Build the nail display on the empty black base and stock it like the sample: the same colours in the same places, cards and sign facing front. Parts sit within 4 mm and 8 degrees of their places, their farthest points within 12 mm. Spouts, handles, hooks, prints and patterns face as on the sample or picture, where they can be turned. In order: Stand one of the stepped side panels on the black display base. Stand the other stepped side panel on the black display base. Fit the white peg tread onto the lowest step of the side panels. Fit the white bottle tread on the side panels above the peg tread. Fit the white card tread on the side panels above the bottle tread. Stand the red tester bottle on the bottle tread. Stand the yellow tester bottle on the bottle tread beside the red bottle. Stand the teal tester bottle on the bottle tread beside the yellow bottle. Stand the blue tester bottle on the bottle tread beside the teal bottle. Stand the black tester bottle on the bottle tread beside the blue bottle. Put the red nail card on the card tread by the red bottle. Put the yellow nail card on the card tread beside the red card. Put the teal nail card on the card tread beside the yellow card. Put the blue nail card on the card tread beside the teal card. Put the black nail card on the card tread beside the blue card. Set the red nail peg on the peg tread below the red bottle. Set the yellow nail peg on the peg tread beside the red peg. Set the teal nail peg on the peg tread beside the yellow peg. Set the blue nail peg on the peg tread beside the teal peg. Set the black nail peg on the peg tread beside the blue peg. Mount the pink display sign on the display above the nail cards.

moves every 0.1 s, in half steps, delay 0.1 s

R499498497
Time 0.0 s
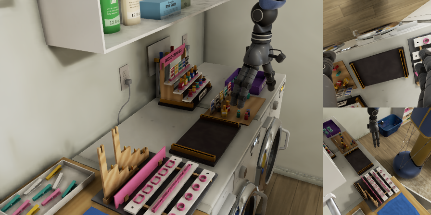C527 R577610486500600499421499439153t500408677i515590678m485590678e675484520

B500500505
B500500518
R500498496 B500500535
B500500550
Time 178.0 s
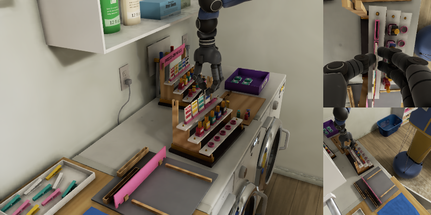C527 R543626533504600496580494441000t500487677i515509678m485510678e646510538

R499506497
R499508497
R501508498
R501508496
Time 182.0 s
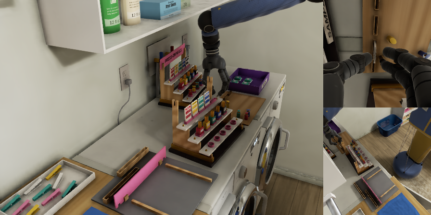C527 R562653589513599491585484450019t500479677i515520678m485520678e642531541

R501502496
R501510496502502501500
R501518496
R501522496
R501520496
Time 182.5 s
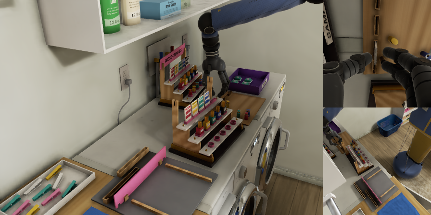C527 R562656589513599491585484449019t500479677i515520678m485520678e641533541

R501516496t500505500i500495500m500496500
R501508496t500506500i500494500m500495500
R503502497m500495500
R503498497t500506500i500494500m500495500
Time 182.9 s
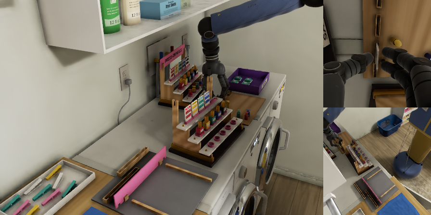C527 R562660589513599491585484449012t500483677i515517678m485517678e641535541

R501500496t500506500i500494500m500495500
Rt500506500i500494500m500495500
R501500498i500494500m500494500
Rt500502499i500498499m500499499
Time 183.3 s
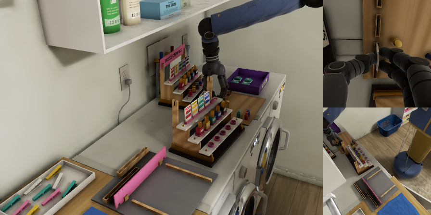C527 R562660589513599491585484449000t500489677i515511679m485512679e641535541

Rm500499499
Rt500503498
Ri500498499
R501496496t500502499
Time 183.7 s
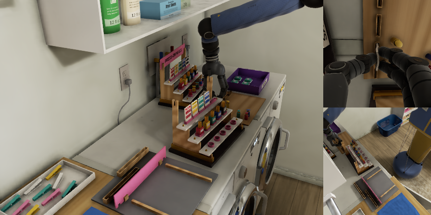C527 R562661589513599491585484449000t500489677i515511678m485512678e641535541

R501490496
R501482496
R504464495
R505448493
